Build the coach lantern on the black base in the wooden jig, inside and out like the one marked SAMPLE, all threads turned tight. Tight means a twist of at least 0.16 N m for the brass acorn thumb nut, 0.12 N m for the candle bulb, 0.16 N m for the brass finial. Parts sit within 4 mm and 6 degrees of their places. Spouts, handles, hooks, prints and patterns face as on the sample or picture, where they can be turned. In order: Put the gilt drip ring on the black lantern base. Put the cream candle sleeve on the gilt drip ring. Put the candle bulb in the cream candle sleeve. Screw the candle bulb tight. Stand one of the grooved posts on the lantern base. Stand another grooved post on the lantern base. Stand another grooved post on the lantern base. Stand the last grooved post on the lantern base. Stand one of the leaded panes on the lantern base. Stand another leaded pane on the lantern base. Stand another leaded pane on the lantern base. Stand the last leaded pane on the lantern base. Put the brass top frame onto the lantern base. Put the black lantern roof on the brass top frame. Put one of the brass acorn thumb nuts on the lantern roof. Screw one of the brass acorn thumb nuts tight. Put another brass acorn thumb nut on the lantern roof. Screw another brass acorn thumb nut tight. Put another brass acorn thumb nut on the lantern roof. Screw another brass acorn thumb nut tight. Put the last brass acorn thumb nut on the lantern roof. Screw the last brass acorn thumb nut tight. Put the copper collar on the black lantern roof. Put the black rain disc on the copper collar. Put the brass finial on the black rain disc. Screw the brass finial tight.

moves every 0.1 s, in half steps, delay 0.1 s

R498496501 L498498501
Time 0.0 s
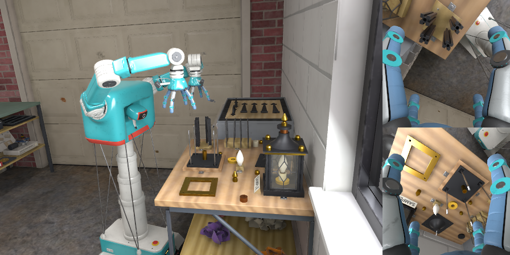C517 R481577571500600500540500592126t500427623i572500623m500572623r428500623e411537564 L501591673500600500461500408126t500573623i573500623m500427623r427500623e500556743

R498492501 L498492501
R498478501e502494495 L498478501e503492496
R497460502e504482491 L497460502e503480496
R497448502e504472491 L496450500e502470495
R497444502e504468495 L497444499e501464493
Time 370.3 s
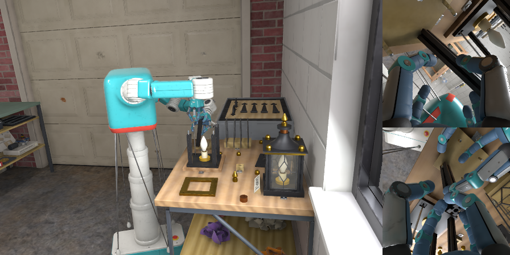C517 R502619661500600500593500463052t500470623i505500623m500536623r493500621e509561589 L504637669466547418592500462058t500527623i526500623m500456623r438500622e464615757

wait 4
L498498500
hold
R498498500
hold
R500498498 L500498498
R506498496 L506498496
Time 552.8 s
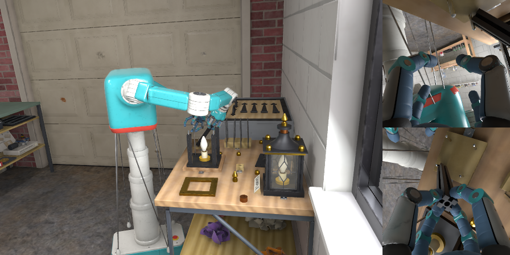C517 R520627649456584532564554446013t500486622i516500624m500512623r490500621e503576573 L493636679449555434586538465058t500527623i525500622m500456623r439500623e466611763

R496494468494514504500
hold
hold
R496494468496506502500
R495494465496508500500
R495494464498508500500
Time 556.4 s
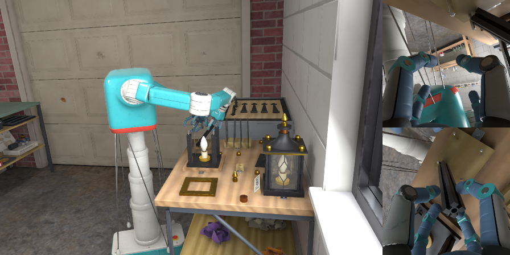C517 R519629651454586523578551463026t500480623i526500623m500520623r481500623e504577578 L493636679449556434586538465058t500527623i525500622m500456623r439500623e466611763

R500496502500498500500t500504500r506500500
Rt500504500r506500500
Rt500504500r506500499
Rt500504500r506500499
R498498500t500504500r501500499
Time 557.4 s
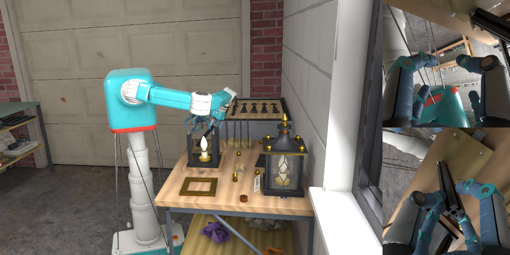C517 R519629652454586522578551464017t500490623i524500622m500521623r489500623e505577580 L493636679449556434586538465058t500527623i525500622m500456623r439500623e466611763

Rt500519487i475500486m500470482r528500479
R502498502500498498500i478500487r528500479
R508500503500496498500t500518488i480500489m500472483r527500481
R508500505500496498500t500520486i476500486m500469480r530500477
Rt500522483i473500482m500466475r533500472
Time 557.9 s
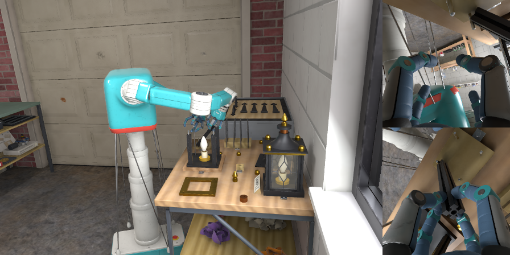C517 R520630652454586521579551466014t500491622i519500620m500519622r491500622e505577581 L492636679449556434586538465058t500527623i525500622m500456623r439500623e466611763

Rt500525480i470500479m500464472r535500468
hold
R504498502t500524481
Rm499464472
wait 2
Rt500513492i484500492m499479489r521500487
Rt500501500i499500500m500499500r501500500
Rt500499500i501500500m500501500r499500500
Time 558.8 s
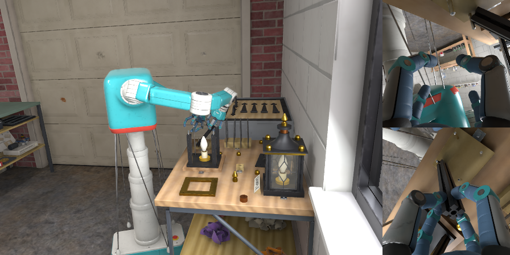C517 R520630652453586520579551466014t500491622i518500620m500519622r491500622e505577581 L492636679449556434586538465058t500527623i525500622m500456623r439500623e466611763

Rt500498500i502500500m500502500r498500500
Rt500497499i504500500m500503499r498500499
Rt500492500i506500501m500505500r492500499
Rt500490500i505500502r491500499
Ri502500502m500501501r491500499
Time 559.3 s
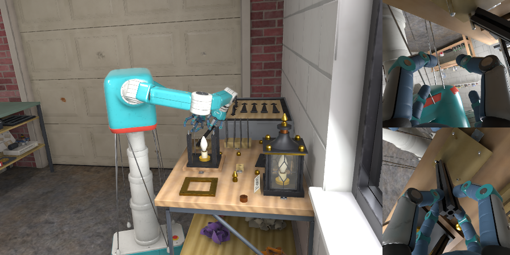C517 R520630652454586521580550466023t500486622i522500621m500522622r485500623e506577581 L493636679449556434586538465058t500527623i525500622m500456623r439500623e466611763

Rt500496500i499500501m500498500r495500500
Rt500499501i497500501r499500501
Rm500498500
hold
hold
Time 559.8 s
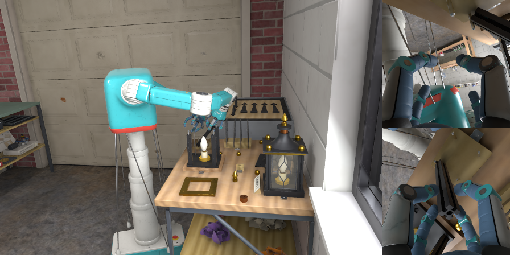C517 R521630652454586521580550466031t500478623i522500623m500522623r478500623e506577581 L493636679449556434586538465058t500527623i525500622m500456623r439500623e466611763

hold
R500498500
R502498500
hold
R500498500
hold
R498498500
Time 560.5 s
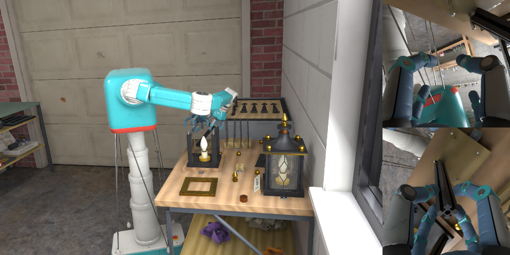C517 R521630653454586521580550466030t500478623i522500623m500522623r478500623e506577582 L493636679449556434586538465058t500527623i525500622m500456623r439500623e466611763

hold
Rt500506500i495500500m500495500r506500500
R496496498
Rt500506500i495500500r506500500
Rt500506500i494500500m500495500r506500500
Rt500506500i495500500m500495500r506500500
Rt500506500i494500500m500497500r506500500
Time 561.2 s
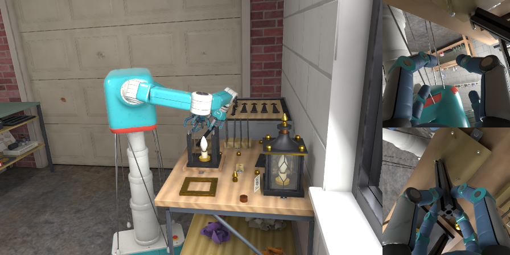C517 R521630652454586521580550466019t500485624i517500623m500517623r484500624e506577582 L493636679449556434586538465058t500527623i525500622m500456623r439500623e466611763

Rt500506496i491500495m500491496r509500495
Rt500517489i476500484m500476485r525500483
Rt500526480i464500470m500464471r536500469
Rt500528478i463500467m500464468r537500466
Rt500525481i467500473m500468474r534500471
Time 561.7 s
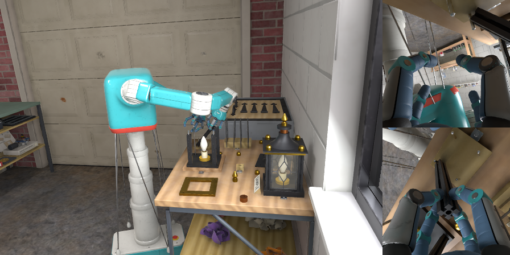C517 R521630652454586521580550466012t500488623i513500622m500514622r488500623e506577582 L493636679449556434586538465058t500527623i525500622m500456623r439500623e466611763

Rt500527480i465500470m500466471r536500468
Rt500527480
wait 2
R504492496
R508488495
R512484495
R515480491498504498500
R515480489494514500500i464500469m500465470r536500467
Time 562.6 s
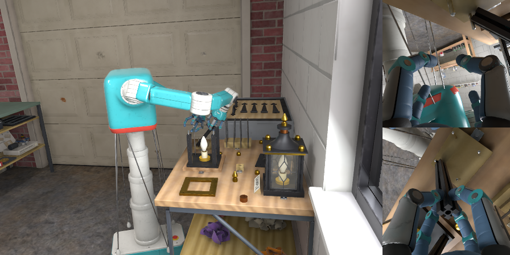C517 R521630652453586520579551467012t500488623i513500622m500513622r488500623e506577582 L492636679449556434586538465058t500527623i525500622m500456623r439500623e466611763

R513480487488526503500
R511480485486532505500
R509480483484534505500
R509482483484534505500
R509484483484532505500
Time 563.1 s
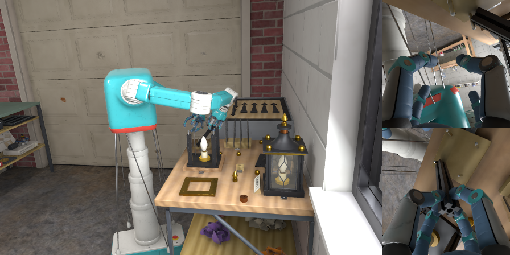C517 R521629651453586521569550448013t500489622i515500623m500515623r488500623e505576580 L492636679449556434586538465058t500527623i525500622m500456623r439500623e466611763

R511484487494510500500i462500466m500462467r536500468
R515486493506486494500
R514486497515474493500
R516486497517470491500e505492510
R516486499517468491500
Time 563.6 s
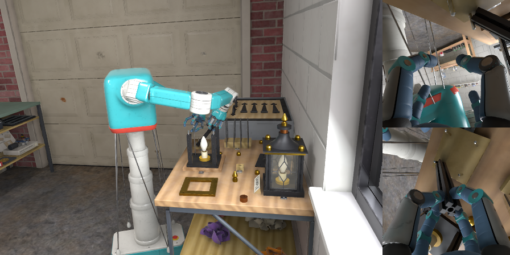C517 R521629651453586521570551450013t500490622i515500623m500516624r489500622e505576580 L492636679449556434586538465058t500527623i525500622m500456623r439500623e466611763

R516486501517468491500
R516484503517468489500
R514484505519466489500i465500468m500466470
R514484505521464490500
R514486505519468491500
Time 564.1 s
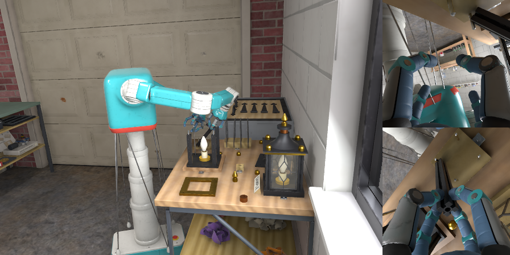C517 R522629653453586520584551481013t500488623i514500623m500514622r488500623e506577583 L492636679449556434586538465058t500527623i525500622m500456623r439500623e466611763

R512486501506492494500
R510488497492516499500
R509488493486528503500i463500467m500463468
R507488490486532505500
R505488488486534505500
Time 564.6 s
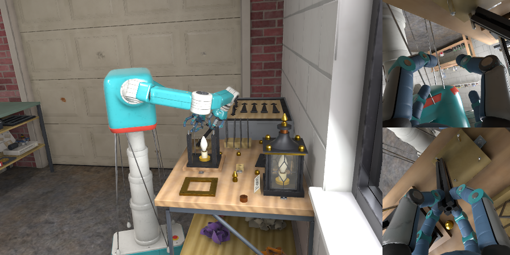C517 R522629652453586520584551480012t500488623i515500623m500514623r489500622e506577583 L492636679449556434586538465058t500527623i525500622m500456623r439500623e466611763

R505488486484534505500t500527479m500465470
R503488486482534505500i465500470r536500467
R503488486482536505500
R503488484481538507500
R503490482481534507500t500525481i463500468m500463468
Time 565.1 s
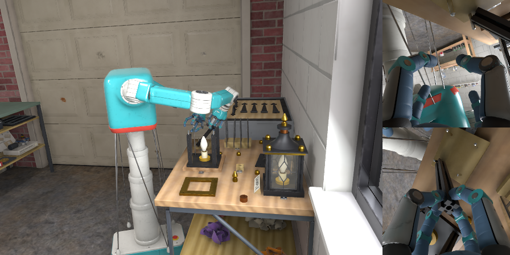C517 R521629651454586521570550449013t500489622i514500623m500515623r488500623e505575580 L492636679449556434586538465058t500527623i525500622m500456623r439500623e466611763

R505492488492514501500
R509492493504490496500
R510492497511478493500
R510492499513474493500t500524482i462500467m500461466r535500468
R510492501513474493500
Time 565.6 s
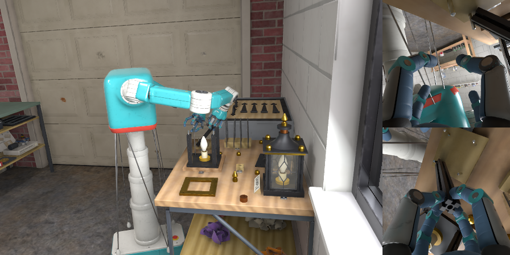C517 R521628651454586521570550448013t500490621i515500623m500516624r489500622e505575580 L492636679449556434586538465058t500527623i525500622m500456623r439500623e466611763

R510490501513474493500
R508490501508482495500
Rt500526481i464501468m500465469r536501468
R506490496
hold
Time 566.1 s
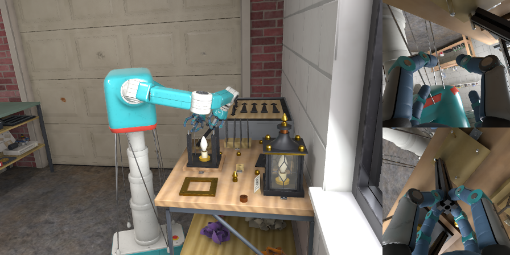C517 R522629652454586520579551466012t500488622i513500623m500513622r488500623e506576582 L492636679449556434586538465058t500527623i525500622m500456623r439500623e466611763

hold
R510484495
R515478491500502498500
R513478485498512498500
R510478479498522498500
R506480474496526498500
R506480474496524500500
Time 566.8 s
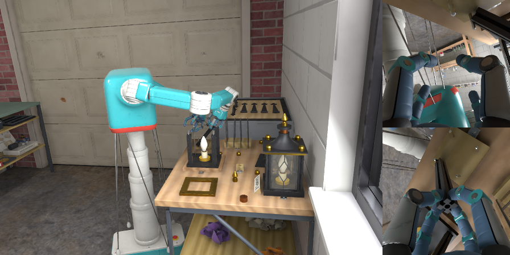C517 R522628650455586523576551459012t500488623i513500623m500513622r488500623e505576580 L492636679449556434586538465058t500527623i525500622m500456623r439500623e466611763

R513480485496508500500
R518482497498490500500
R521482508498482498500
R523482512498480498500
R523480516498478498500
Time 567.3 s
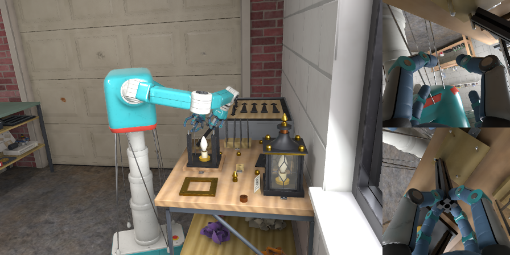C517 R522628652453586520578551463012t500487623i513500623m500513622r488500623e506576581 L492636679449556434586538465058t500527623i525500622m500456623r439500623e466611763

R523480516500482498500
R518480503500500496500
R511480489500516496500
R507480481502524496500
R506480476502526498500
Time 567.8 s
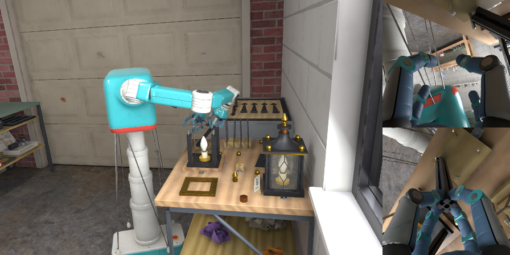C517 R523628652452586517579550465012t500487623i513500623m500513622r488500623e507576585 L492636679449556434586538465058t500527623i525500622m500456623r439500623e466611763

R504482472500528498500
R504482472498524498500e487482457
R509482485498508498500
R516484497498492500500
R520484505498482500500
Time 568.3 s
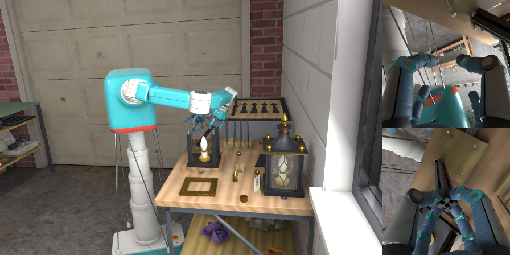C517 R522628650455586524575551457012t500488623i513500623m500513622r488500623e504575577 L492636679449555434586538465058t500527623i525500622m500456623r439500623e466611763

R521484512498480498500
R521482516498480498500
R521482516498482496500
R518482505500494496500
R513482493504506496500
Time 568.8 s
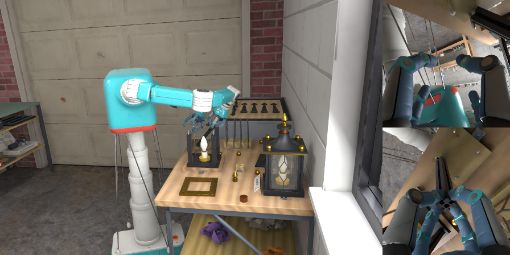C517 R523628653451586514581551471012t500488623i513500623m500513622r488500623e507575588 L492636679449556434586538465058t500527623i525500622m500456623r439500623e466611763

R509482487506512496500
R509482485504512496500
R509482489502508496500
R511482493502504496500
R513482493
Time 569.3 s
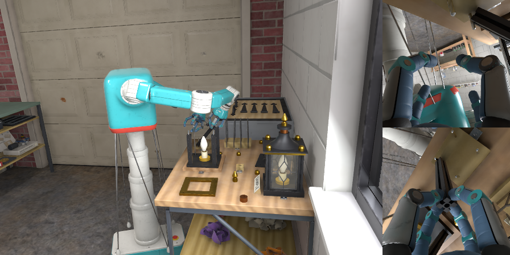C517 R523628652453586520579551467012t500488623i513500623m500513622r488500623e506575583 L492636679449556434586538465058t500527623i525500622m500456623r439500623e466611763

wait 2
R515486491
R515490491
R517494493
R517496491
R517500491
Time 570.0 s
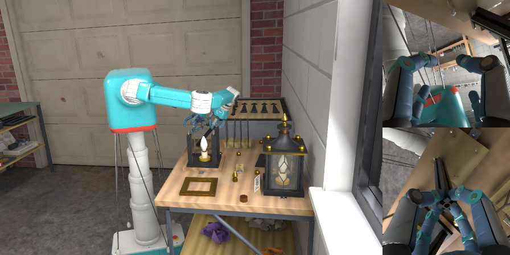C517 R523628652453586520579551467012t500487623i513500623m500513622r488500623e506576583 L492636679449556434586538465058t500527623i525500622m500456623r439500623e466611763

R519502491
R519506489
R521510490
R521514490
R521516490
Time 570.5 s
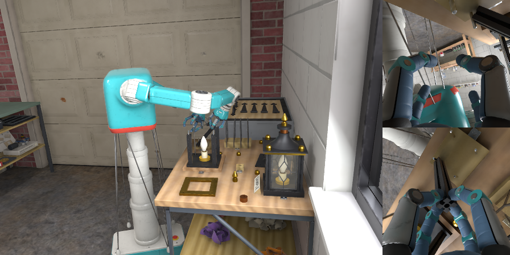C517 R523629652453586521579551468012t500487623i513500623m500513622r488500623e506576583 L492636679449556434586537465058t500527623i525500622m500456623r439500623e466611763

R521516490
hold
hold
R523518488
hold
R523520488t500528479m500466470
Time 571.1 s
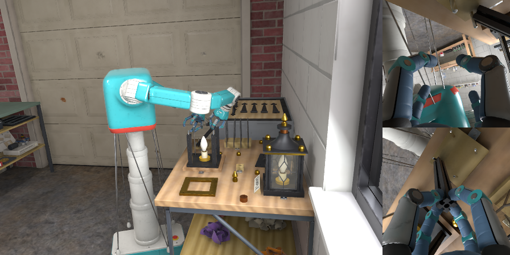C517 R524629651453586521579552468012t500487623i513500623m500512622r488500623e506577583 L492636679449556434586537465058t500527623i525500622m500456623r439500623e466611763

R523520488
R523520486
R523522486
R525524486
hold
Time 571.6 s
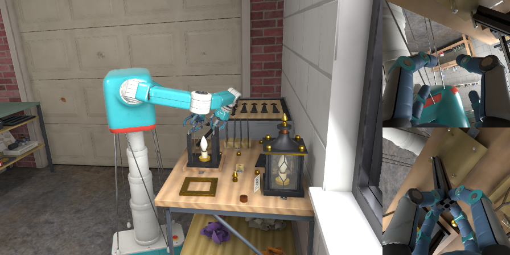C517 R525630651453586521579551467012t500488622i513500623m500513622r488500623e506577584 L492636679449556434586537465058t500527623i525500622m500456623r439500623e466611763

R515514489
hold
hold
R515514489500500494500
R515512487503498492500
R515512487503496492500
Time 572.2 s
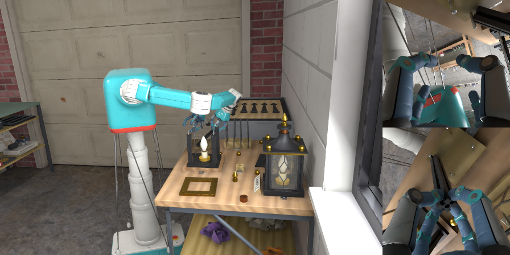C517 R525631651453586521580552468012t500488622i513500623m500513622r488500623e506577584 L492636679449556434586537465058t500527623i525500622m500456623r439500623e466611763

R517512485503494492500
R517512485503494490500
R517510483503494490500
R517510483503496492500
hold
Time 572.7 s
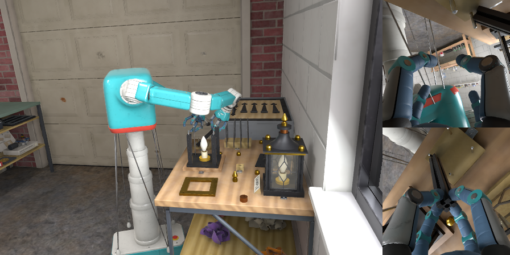C517 R525631651455586523583550474012t500487622i513500623m500513622r487500623e506577582 L492636679449556434586537465058t500527623i525500622m500456623r439500623e466611763

hold
R517514485
R519516483501496492500
R519516483
R521518484
R521520484501498492500
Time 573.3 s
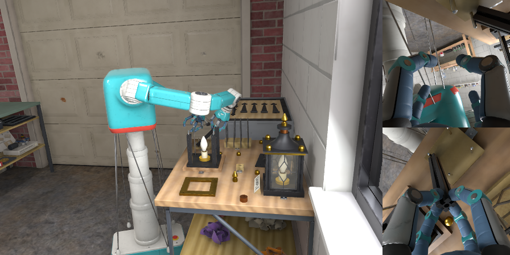C517 R526631651456587523583549475013t500486623i512500623m500512622r486500623e506578582 L492636679449556434586537465058t500527623i525500622m500456623r439500623e466611763

R521522484
R521522484501498492500
R521522484
R521522484
R519522483498498494500
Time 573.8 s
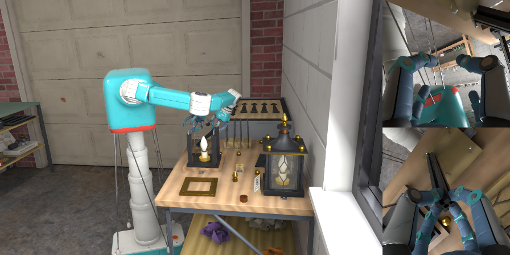C517 R526631651457587524584549477013t500486623i512500622m500513622r486500623e505578582 L492636679449556434586537465058t500527623i525500622m500456623r439500623e466611763

hold
hold
R519522481
R519524481496502494500
R520524479
R516524479496502496500
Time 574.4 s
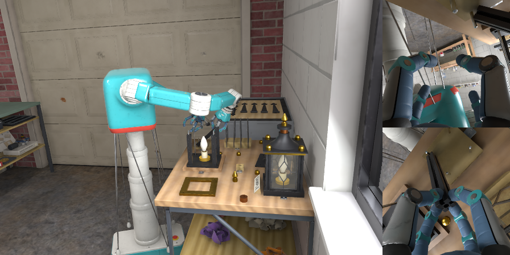C517 R527632650457587523584548476012t500487622i512500623m500513622r487500623e505578582 L492636679449556434586537465058t500527623i525500622m500456623r439500623e466611763

R500508494t500526482m500464468
R494504496
hold
R500506496496500496500
hold
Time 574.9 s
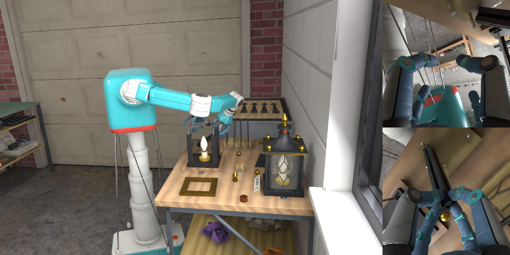C517 R529635647457587523584548475013t500487621i512500623m500514623r487500623e505579581 L492636679449556434586538465058t500527623i525500622m500456623r439500623e466611763

Rm500464467
R496502498 L496496502500500498500t500505500i507500501m500504500r506500501
R496496500 L491484507504502494500m500512500r514500501
R494488500 L481466517507504486500m500512500
R492482499 L468446528511506481500m500505500r512500500
